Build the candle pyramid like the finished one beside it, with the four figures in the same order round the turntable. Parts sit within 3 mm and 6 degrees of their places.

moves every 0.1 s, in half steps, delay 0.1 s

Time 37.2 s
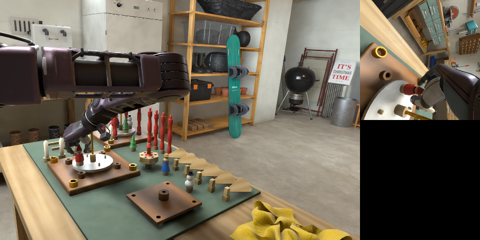C515 R429576447493587549403504478018t512518605i513561606m505537562r492534556l482533550e497511390

R498436500498506500500
R496416500494518499500e501440490
R496406502488528499500e495424492
R496404502486534500500
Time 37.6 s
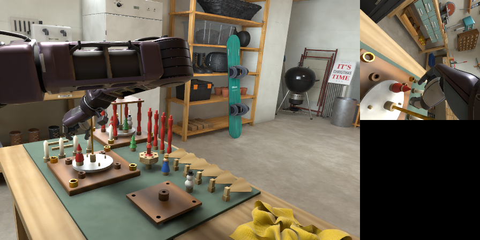C515 R429560447499589545400504491021t512516605i512562606m505537562r492534556l482533550e497499388

R498410504484538500500
R500414504484538500500
R501418506484538502500
R503422508486538504500e486442485
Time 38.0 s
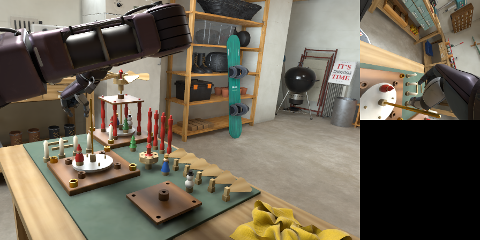C515 R430545448509593535401504514021t512516605i512562606m505537562r492534556l482533550e495487386

R507424511486540504500
R512426513484538504500
R518432518485538506500
R525440525487538508500
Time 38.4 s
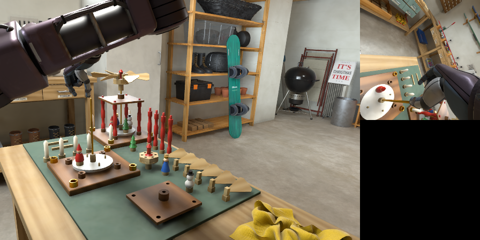C515 R434529451513597521410503543021t512516605i512562606m505537562r492534556l482533550e492477384

R534462532487538508500
R542488537489538507500e494490501
R545516541489538509500e497500506
R545534539489540509500
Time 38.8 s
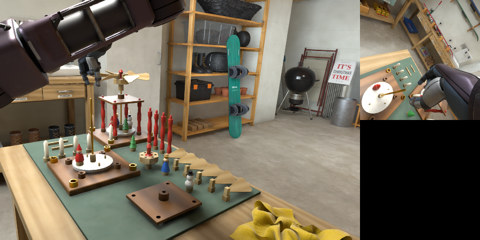C515 R441527457511599510422503563021t512516605i512562606m505537562r492534556l482533550e491475384

R538542538489538511500
R536546536491538511500
R535546538493538511500
R533548541493538511500
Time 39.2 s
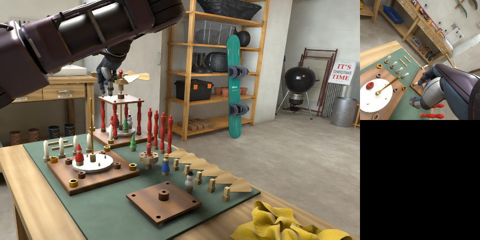C515 R449536464505600501442502581021t512516605i512562606m505537562r492534556l482533550e490479388

R529548541493538513500
R527548543493538513500e497530527
R525548545496540515500e499538528
R523548546498538514500e499542528
